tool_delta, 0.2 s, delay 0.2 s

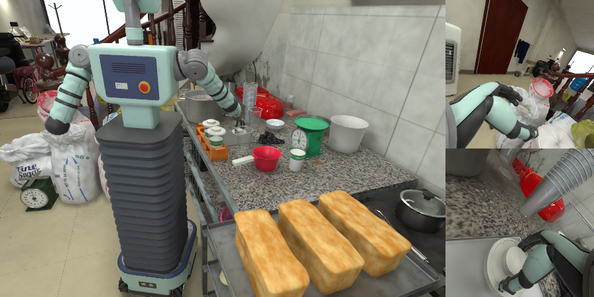R 131 705 1607, 0 100 0, 56 0 83, 67, tips 13 0 104, 18 79 106, 4 80 105. L -866 446 1452, 7 41 91, 100 -6 -5, 53, tips 13 -6 105, 18 -72 106, 3 -72 105. Base. Camera 731, 1 47 88, 100 -3 0

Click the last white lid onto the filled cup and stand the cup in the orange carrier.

R500500501500500500475t500514500i500488500m500487500 L500500500500500500501t500501500i500501500m500500500 B500500500
